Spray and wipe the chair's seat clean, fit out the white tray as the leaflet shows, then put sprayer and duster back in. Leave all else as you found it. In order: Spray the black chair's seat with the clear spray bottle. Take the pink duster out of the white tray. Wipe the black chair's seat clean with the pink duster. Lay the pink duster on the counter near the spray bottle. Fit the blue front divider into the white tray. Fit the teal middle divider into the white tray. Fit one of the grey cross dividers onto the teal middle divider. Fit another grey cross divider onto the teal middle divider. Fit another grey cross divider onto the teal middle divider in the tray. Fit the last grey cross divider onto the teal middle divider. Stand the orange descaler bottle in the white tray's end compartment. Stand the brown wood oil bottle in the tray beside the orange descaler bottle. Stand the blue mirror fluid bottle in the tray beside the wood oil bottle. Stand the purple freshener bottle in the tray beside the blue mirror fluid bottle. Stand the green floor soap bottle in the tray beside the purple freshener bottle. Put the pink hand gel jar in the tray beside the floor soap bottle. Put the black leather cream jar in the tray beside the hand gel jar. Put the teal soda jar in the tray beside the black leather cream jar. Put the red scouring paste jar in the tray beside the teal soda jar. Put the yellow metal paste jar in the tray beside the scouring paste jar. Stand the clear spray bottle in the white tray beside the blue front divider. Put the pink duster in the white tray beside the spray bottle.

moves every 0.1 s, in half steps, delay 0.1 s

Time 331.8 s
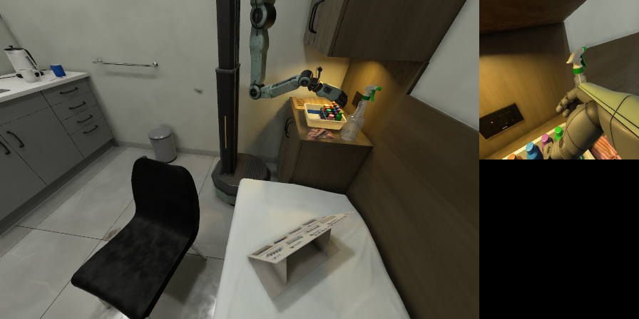C539 R653595520565561545561494421068t519511649i527598650m505598650r484599646e533598565

R486492403521498472500t500502500i500500499m500501500
R489494398523498469500t500501500i500500499m500501500
R495496399525498469500t500499500i500501500m500501500
R505498407523496473500
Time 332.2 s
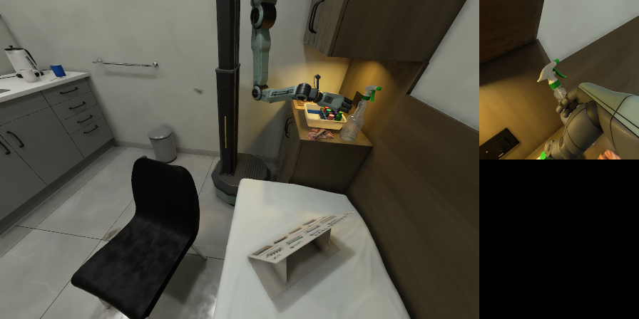C539 R650592498575537555561494421064t519514649i527598649m505598650r484599646e539598557

R512500412522494478500
R516500422521492482500
R522502433520490486500
R526502444518490488500
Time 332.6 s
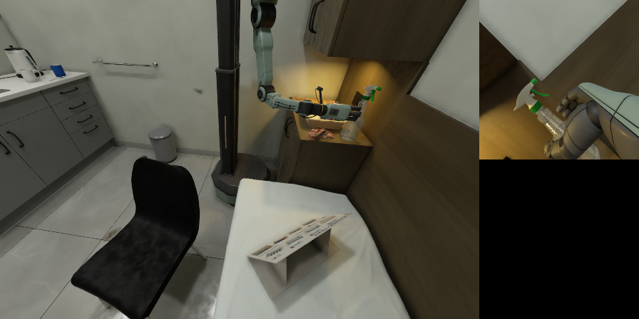C539 R652591479576512563564496423065t519514649i527598650m505598650r484599646e547594540

R525502461513494493500
R523502481507496497500
R528500509504498499500
R531500527
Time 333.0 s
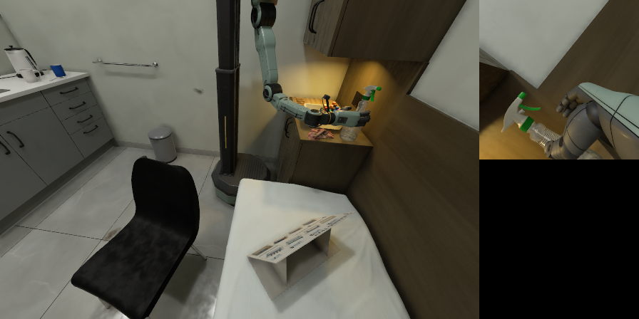C539 R658591470573500569569499427065t519514649i527598650m505598650r484599646e554588528

R521500523
hold
hold
hold
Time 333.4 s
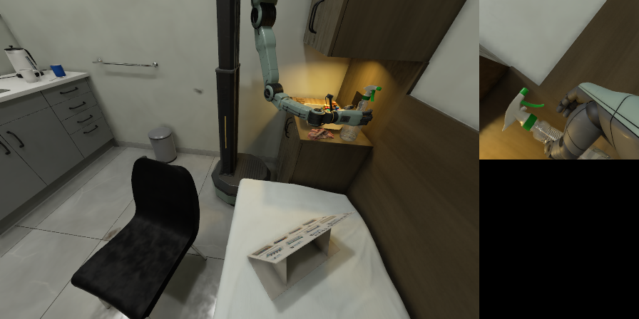C539 R662591474572500569569500428065t519514649i527598650m505598650r484599646e555589529

hold
R513500514t500502500i500498500m500498500r500498500
R525502526t500505500i500495500m500495500r500495500
R528502529i500495500m500495500
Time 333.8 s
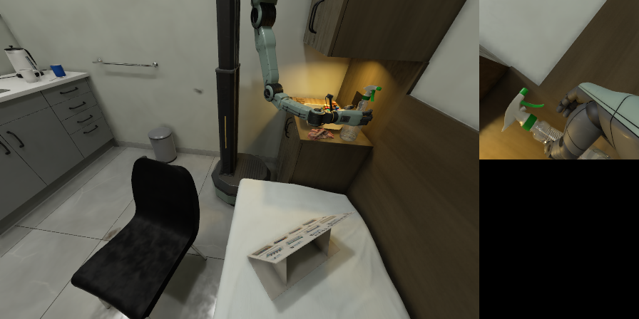C539 R663591475573500569569500427065t519514649i527598650m505598650r484599646e555589530

R528500527t500504500i500495500m500495500r500495500
R527500525t500504500i500495500m500495500r500495500
R522500522t500504500i500495500m500495500r500495500
R513498514t500504500i500495500m500495500r500495500
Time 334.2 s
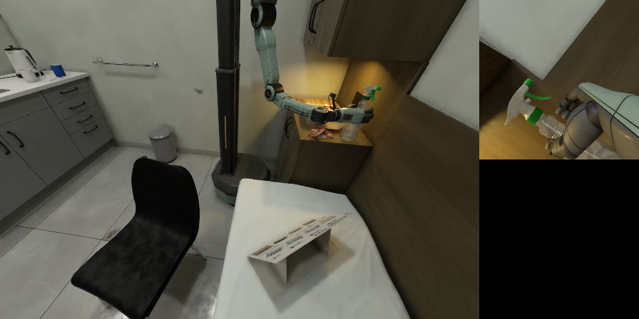C539 R669591481573500569569500427053t520520649i527592650m505592650r484593646e556590533

Rt500504500i500495500m500495500r500495500
R500500500t500504500i500495500m500495500r500495500
Rt500504500i500495500m500495500r500495500
Rt500499500i500495500m500495500r500495500
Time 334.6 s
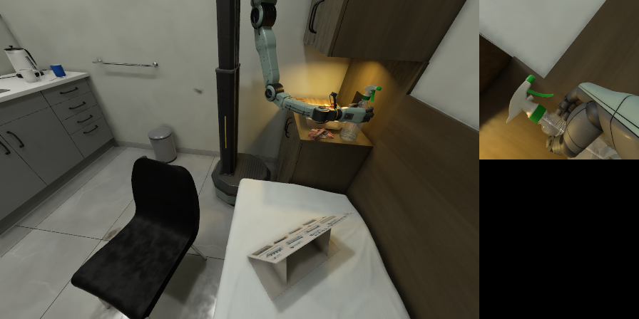C539 R671591483573500569569500427042t520524649i527585650m505585650r484586646e557590534

Ri500495500m500495500r500495500
Ri500495500m500495500r500495500
Ri500495500m500495500r500495500
Ri500495500m500495500r500500499
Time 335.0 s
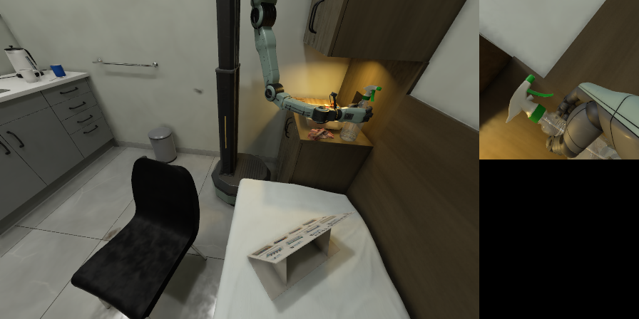C539 R671591483573500569569500427037t520523649i527579650m505579650r484581646e557590534

Ri500495500m500494500
Ri500494500m500500499
Rt500510499i500498499m500499499
Rt501516497i500496498m500498498
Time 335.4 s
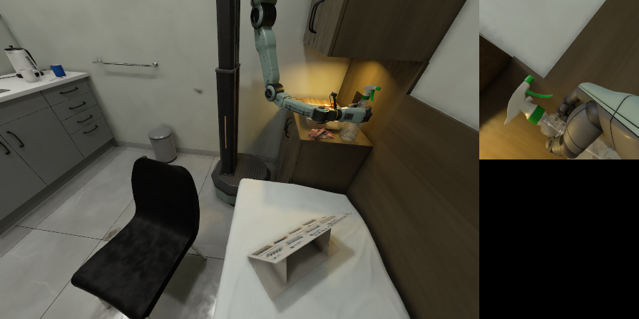C539 R671591483573500569569500427035t520521649i527574650m505575651r484581645e557590534

Rt501521496i500493497m500495498r500499500
R500496500t501517497i500491497
R498478500500498500500t500516497i499489497m500493498
R492456501500496500500
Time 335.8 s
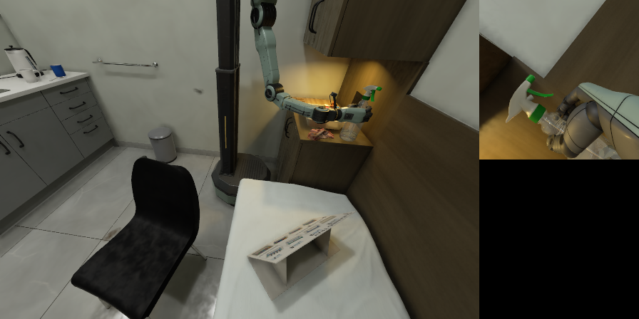C539 R671591483573500569569500427032t520525648i527575650m505577650r484581645e557590534

R477444508500490500500i500490497
R459442518500484502500
R444446529500480502500
R434452541502478502500
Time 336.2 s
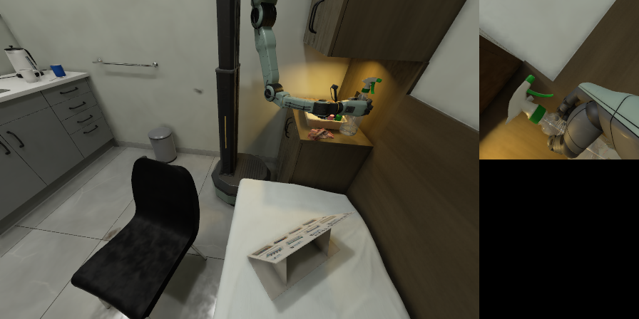C539 R666580485568501574574501432032t519525648i527575650m505576650r484581645e555590533

R430460552502480500500t503517497r500498500
R432464562502482500500
R436470569502484500500
R441476574502486500500
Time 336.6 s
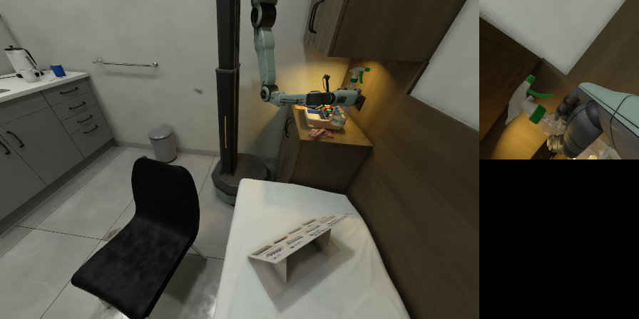C539 R651571496557501582582502443031t519525649i528575650m505576650r484581645e549593538

R446484579502486498500
R453488584502488498500
R462494591502490498500
R473498593499490496500
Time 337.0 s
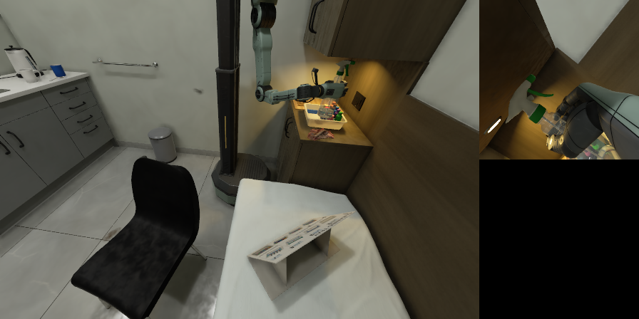C539 R639567513550500587587503450031t520525649i528575650m505576650r484580645e542597549

R487504582499492496500
R500512563499494496500r500498499
R505522536500496498500
R503528516
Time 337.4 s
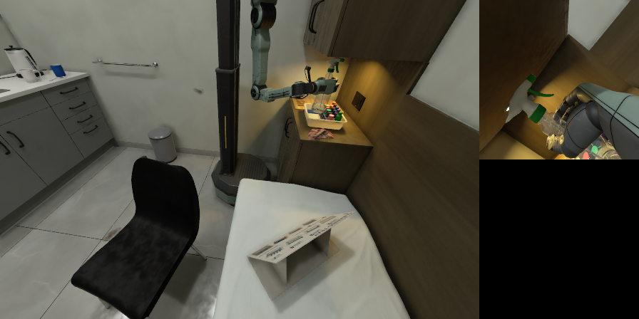C539 R635568531545500589589500455031t520525649i528575650m505576650r484580645e535598561

R501518504
R500506500
hold
hold
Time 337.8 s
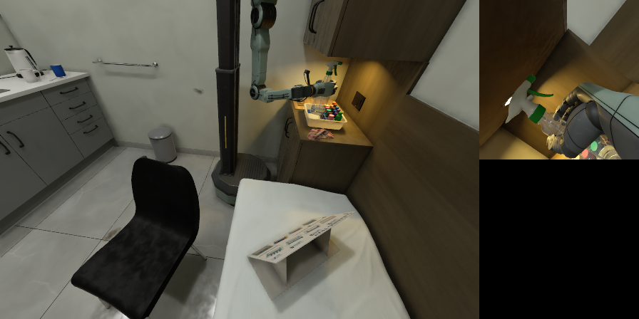C539 R636573533544499590590500456031t520525649i528575650m505576650r484580645e534598563

R506512501498498500500
R513526502496496501500
R511538502
R504544501
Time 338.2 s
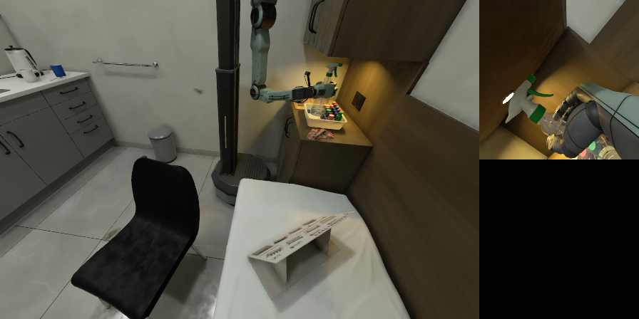C539 R637576533543501590590500457031t520525649i528575650m505576650r484580645e535598562

R498546500
R498544500500500500500
R500538500
R500530500
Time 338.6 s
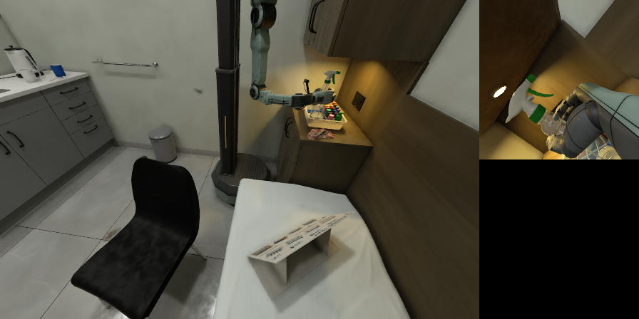C539 R637586534543501590590499457031t520525649i528575650m505576650r484580645e534598563

R500516500
hold
hold
hold
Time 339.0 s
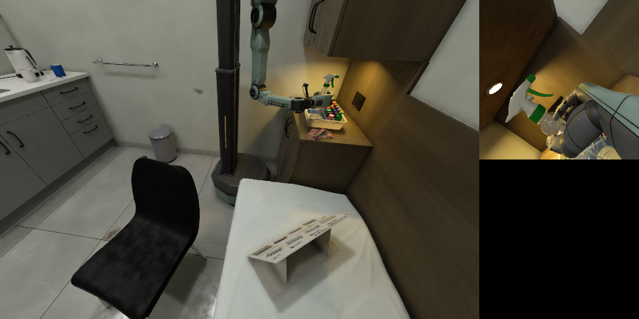C539 R638590534543501590590499457031t520525649i528575650m505576650r484580645e534598563

R498502498t500508499i500495499m500497499r500499500
Rt499500500i500499500m500499500r500499500
R498500500t500499500i500501500m500501500r500501500
hold
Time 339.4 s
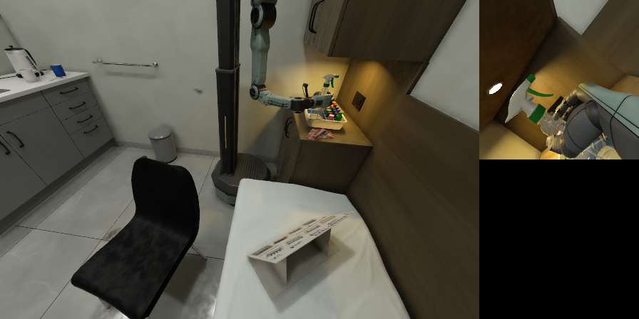C539 R637590533543501590590499457033t520524649i528575650m505576650r484580645e534598563

Rt500500499i500501500m500501500r500502500
Rt500499500i500501500m500501500r500502500
Rt500496500i500506500m500506500r500505500
R497500496t500493500i500513499m500512499r500508500
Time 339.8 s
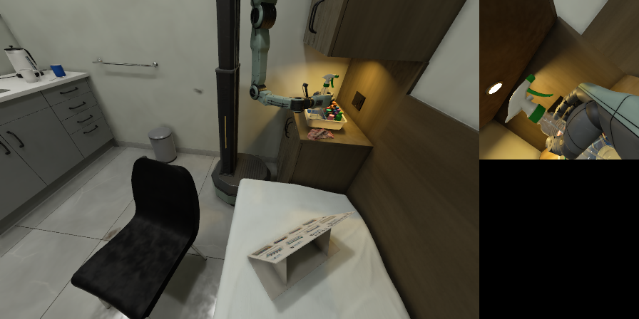C539 R637590534543501590590499457036t520522648i528577650m505578650r484582645e534598563

R487500474t500492500i500516499m500514499r500511500
R478500449t499491500i500515500m500514500r500512500
R474500436498500500500t499490500i500512500m500512500r500512500
R473500432493498503500t500490500i499511500m500511500r500511500
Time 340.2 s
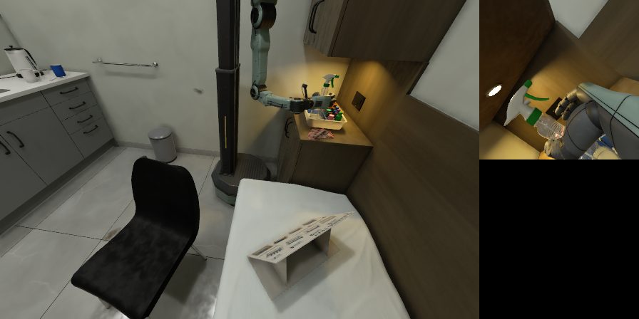C539 R635590528543501590590499457060t520514649i528593650m505593650r484593645e536598561

R483502440483494507500t500489500i499511500m500511500r500511500
R493504452472492511500t500493500
R505506460460492514500t500497500
R511506461452490517500t500501500
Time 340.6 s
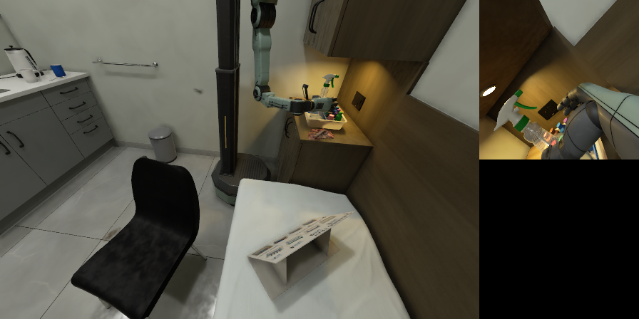C539 R630591515540514591592499460086t519501649i527606650m505606650r484607645e540597550

R514508465448490518500t500503500
R515508469446490516500t500503500
R518510474446490514500t500503500
R518512478446490514500
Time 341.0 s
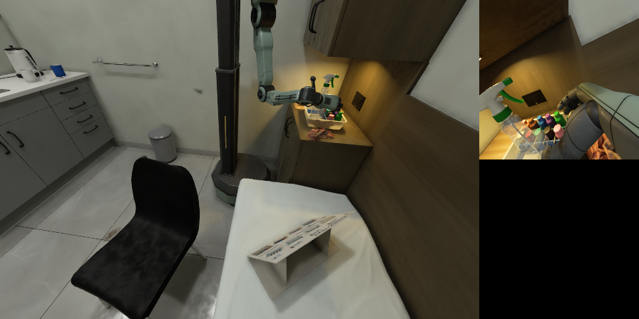C539 R633595506529552580595497468085t519503649i527607650m505607650r484608645e547594540

R518512478446490514500
R518514478445490512500
R519518480445492510500
R519520482445492508500
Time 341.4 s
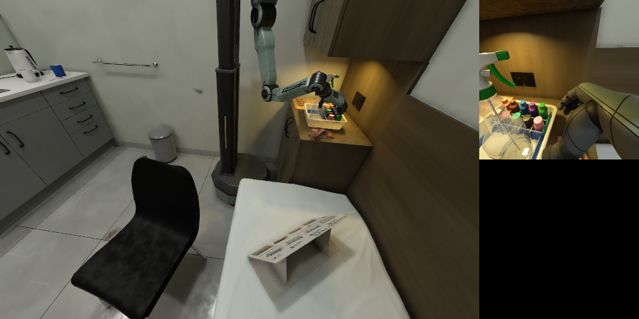C539 R636599500516582554597496477084t519505649i527607650m505607650r484608645e552592536

R517526485444490506500
R516532487446492506500
R514538489456494504500
R511544492466494502500
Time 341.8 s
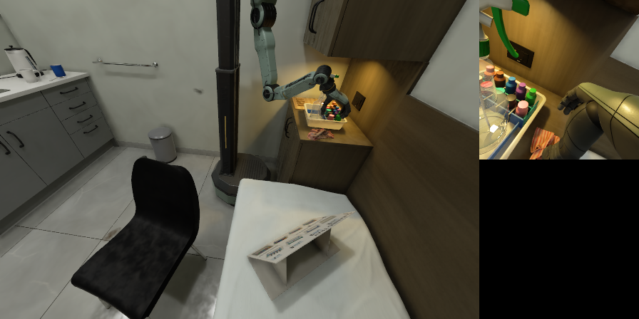C539 R640606495508598516599494485084t519505649i527607650m505607650r484608645e554593541

R505554495480498502500
R502560498492500500500
R500540500
R500514500
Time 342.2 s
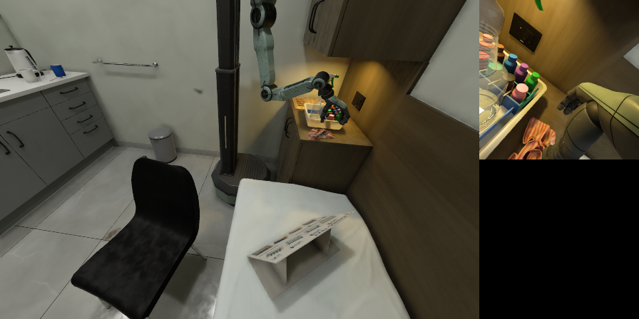C539 R641617493507600500599493489084t519505649i527607650m505607650r484608645e551595547

R500502500498500500500
hold
hold
R494520503t500502500i500498500m500498500r500498500
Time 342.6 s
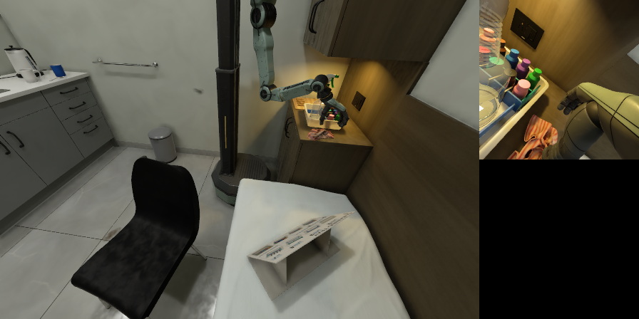C539 R641619492507600499599493489084t519505649i527607650m505607650r484608645e550595548

R489542506t500505500i500495500m500495500r500495500
R485552507t500505500r500495500
R485550507502500498500t500505500i500495500m500495500r500495500
R485548507t500505500i500495500m500495500r500495500
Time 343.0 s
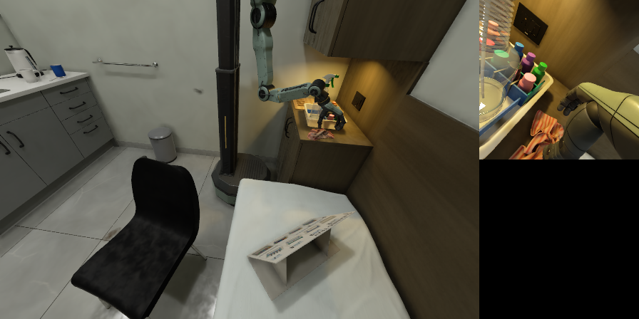C539 R639627493507600499599493489076t520508649i527603650m505603650r484604645e547596551

R489540504i500495500m500495500r500495500
R493524503t500504500i501495500m500495500r500495500
R498508500t500504500i501495500m500495500r500495500
R500502500t500504500i500495500m500495500r500495500
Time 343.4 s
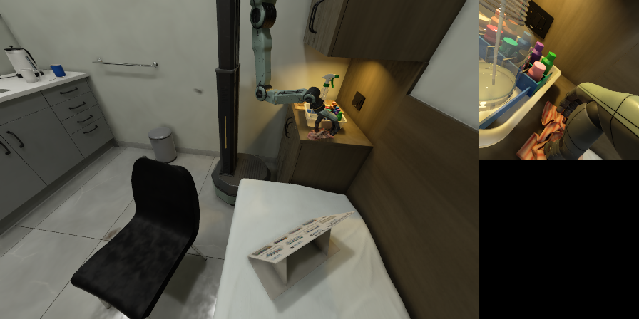C539 R637635495508600500599493489065t520513649i527598650m505597650r484598645e544597554

Rt500504500i500495500m500495500r500495500
Rt500504500i500495500m500495500r500495500
Rt500504500i500495500m500495500r500495500
Rt500504500i500495500m500495500r500495500
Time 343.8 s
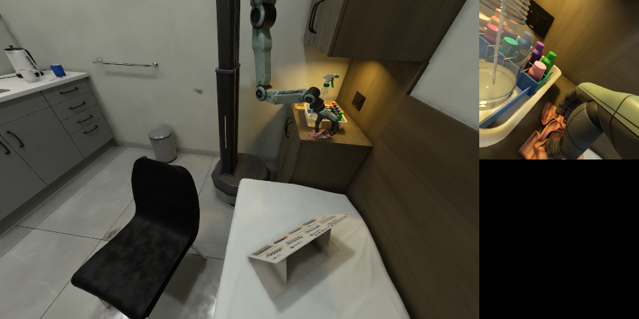C539 R637635495507600500599493489055t519517649i527591650m505591650r484592645e544597554

Rt500504500i500495500m500495500r500495500
Rt500504500i500495500m500495500r500495500
Rt500505500i500495500m500495500r500495500
Rt500505500i500495500m500495500r500495500
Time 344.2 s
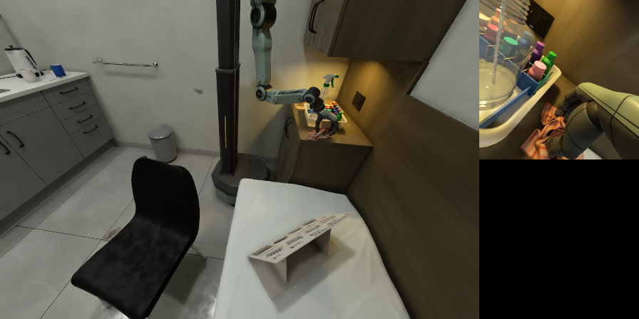C539 R637635495507600500599493489045t519521649i527585650m505585650r484586645e544597554

Rt500505500i500495500m500495500r500495500
Rt500505500i500495500m500494500r500495500
Rt500505500i500495500m500494500r500495500
Rt500505500i500495500m500494500r500495500
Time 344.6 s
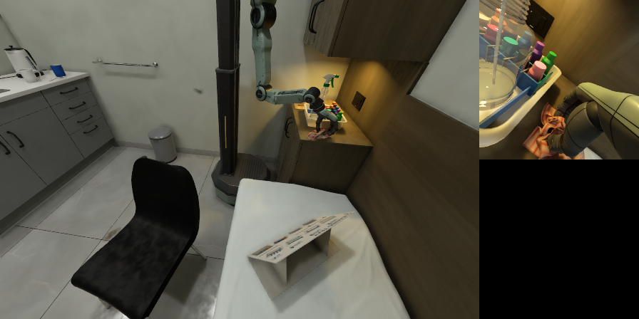C539 R637635495507600500599493489033t520527649i527579650m505579650r484579645e544597554

Rt500505500i500495500m500494500r500495500
Rt500505500i500495500m500494500r500495500
Rt500505500i500495500m500494500r500495500
Rt500505500i500495500m500494500r500495500
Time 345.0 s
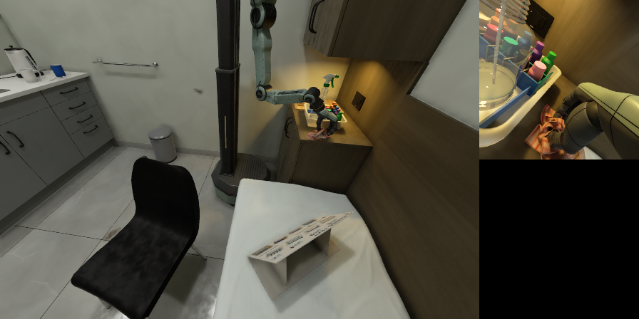C539 R637635495507600500599493489020t520532649i527573650m505571650r484573645e544597554

Rt500505500i500495500m500494500r500495500
Rt500505500i500494500m500494500r500495500
Rt500506500i500494500m500494499r500495500
Rt500506500i500494500m500494499r500495500
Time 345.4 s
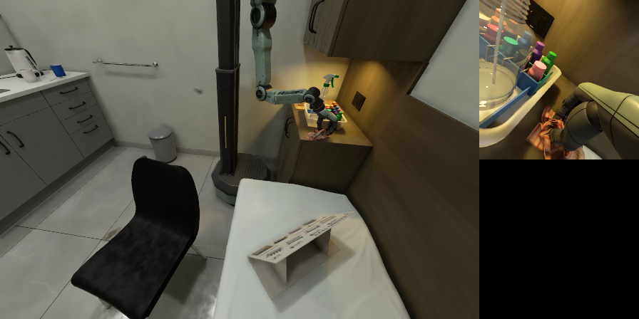C539 R637635495507600500599493489009t520538649i527567650m505564651r484567645e544597554

R500496500t499507499i500493499m500495499r500495500
R500474500t499508499r500495500
R500446500t500504499i500497499m500498499r500496500
R498422500t501515496i499492497m501495498
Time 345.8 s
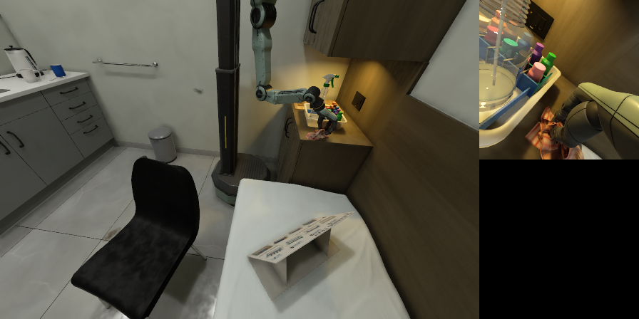C539 R637633495508600500599492489002t519540650i528561651m505561651r484561646e544597554

R494408503499500496500t502526491i499486494m501491496
R483402509500500488500t503533487i498482492m501489494
R470398516499500482500t504533487
R466408516498498480500
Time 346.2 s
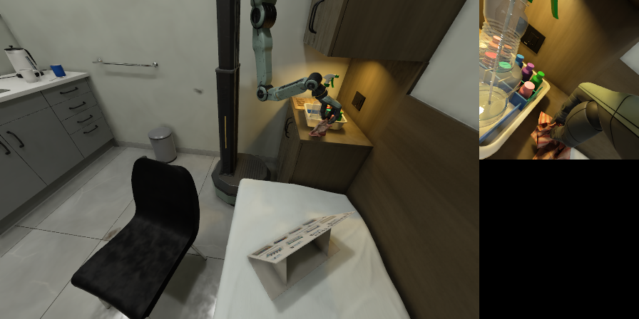C539 R635613495512599499599488489000t518541650i529557649m504560651r484559646e545597552

R472424515499498482500i496487494m503491495
R485458509500500490500
R496488503
hold
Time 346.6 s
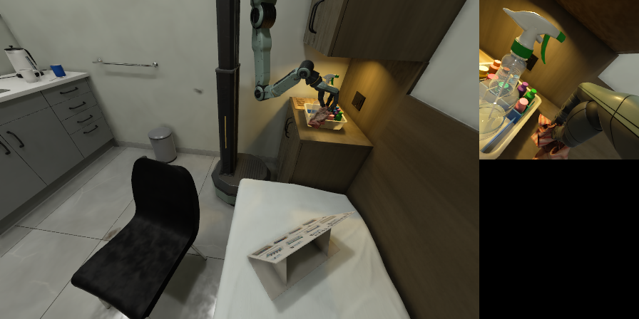C539 R630597498524597497596475489000t516541649i525557649m505560651r484559646e542597554

Ri502485494
hold
hold
hold
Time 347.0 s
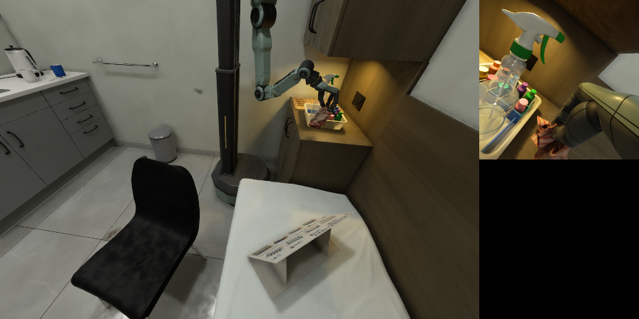C539 R630597498524597498596476489000t516541649i527557649m506561651r484559646e542597554

hold
hold
hold
hold
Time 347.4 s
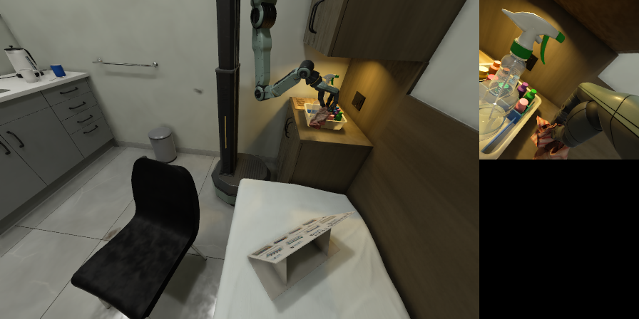C539 R630597498524597498596476489000t517541649i527557649m506561651r484559646e542597554

hold
hold
hold
hold
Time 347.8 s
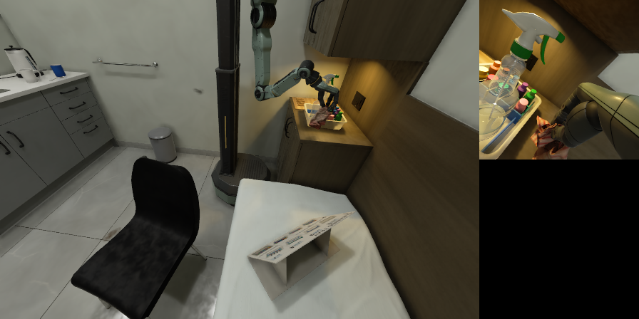C539 R630597498524597498596476489000t517541649i527557649m506561651r484559646e542597554

hold
hold
hold
hold
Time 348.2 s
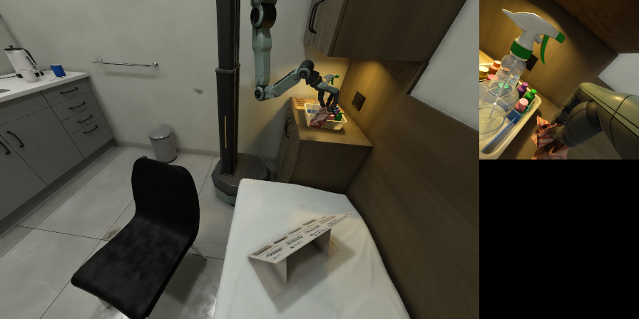C539 R630597498524597498596476489000t517541649i527557649m506561651r484559646e542597554

hold
hold
hold
hold
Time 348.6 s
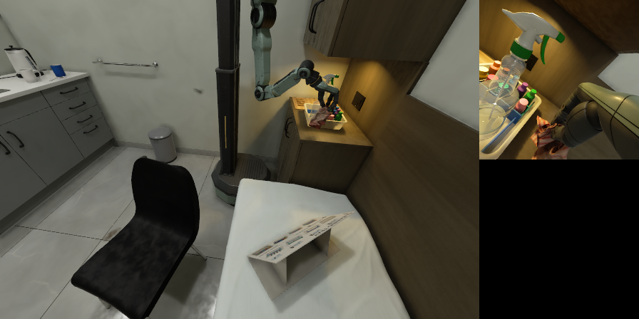C539 R630597498524597498596476489000t517541649i527557649m506561651r484559646e542597554

hold
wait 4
R486506515496502509500
R471514530493506518500
R461518542490506524500
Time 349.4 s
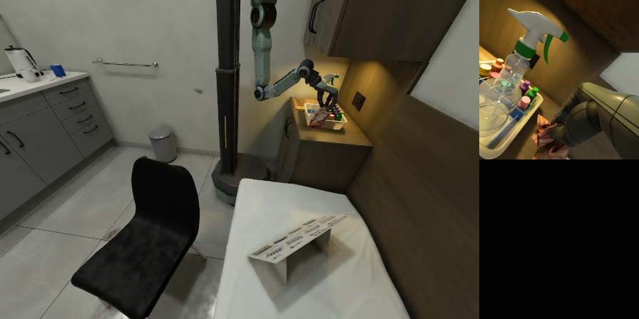C539 R628599500520598495597480488000t517541649i527557649m506561651r484559646e542597555

R456520549487506531500
R455522553486508533500
R456524557485508531500
R458522561487506529500
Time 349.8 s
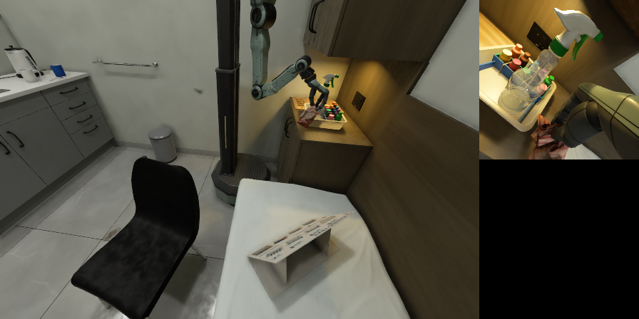C539 R617603511497599485599500484000t517541649i527557649m506561651r484559646e537598562

R461520564487506529500
R467518565486506525500
R478516565489504518500
R483514564491504516500
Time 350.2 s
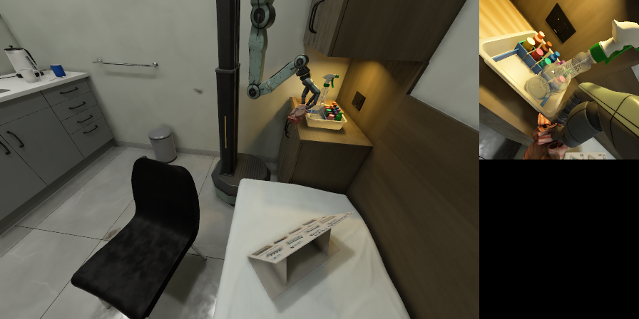C539 R608607525477594475596517478000t517541649i527557649m506560651r484559646e530598568

R489512563490506512500
R500508563489508506500
R508504564490510502500
R518498564491510496500
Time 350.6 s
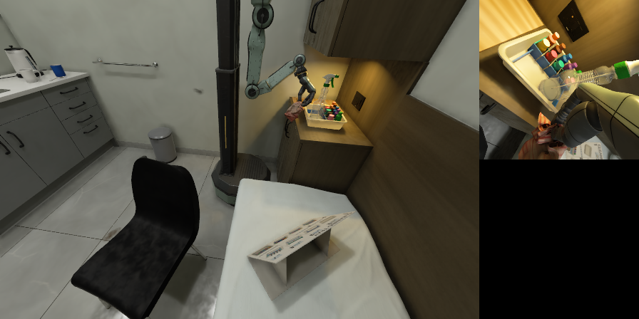C539 R607609538469590469593522471000t517541649i527557649m506560651r484559646e525598567

R526494564490512490500
R538490562491514483500
R550486560490516478500
R556482551491516473500
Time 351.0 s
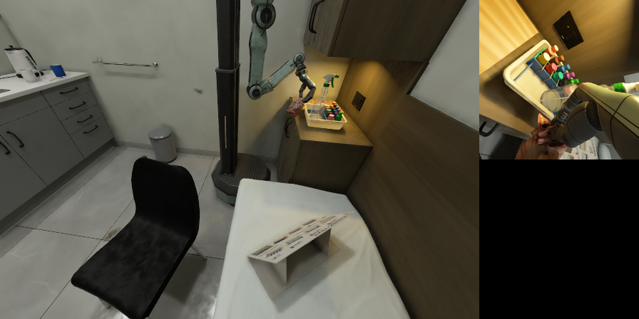C539 R614608552475590464591509460000t517541649i527557649m506561651r484559646e528598566

R558482540493516471500
R560480529493516471500
R559478524493514471500
R560478517492512469500
